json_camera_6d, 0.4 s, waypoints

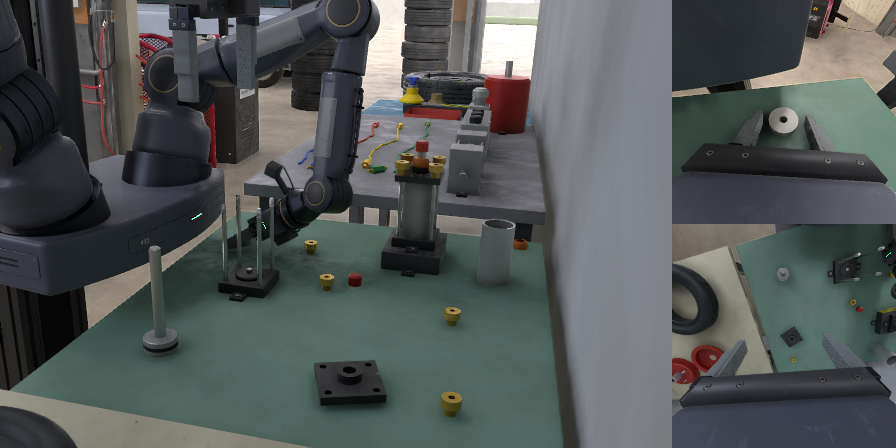R -133 -159 761, -3 94 33, 39 -29 87, 110. L -181 25 1315, -75 35 56, 49 -27 83, 60. Base. Camera 473, 3 -94 -33
{"right": {"position": [-0.133, -0.159, 0.761], "rotation": [-0.922, -0.150, 0.356, 0.386, -0.293, 0.875], "gripper": 0.110}, "left": {"position": [-0.181, 0.025, 1.315], "rotation": [-0.440, -0.897, -0.031, 0.493, -0.270, 0.827], "gripper": 0.060}, "base": [0.000, 0.000, 0.000]}

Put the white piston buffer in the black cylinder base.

{"right": {"position": [-0.133, -0.159, 0.761], "rotation": [-0.922, -0.151, 0.356, 0.386, -0.293, 0.875], "gripper": 0.110}, "left": {"position": [-0.181, 0.025, 1.316], "rotation": [-0.443, -0.896, -0.038, 0.493, -0.278, 0.825], "gripper": 0.020}, "base": [0.000, 0.000, 0.000]}
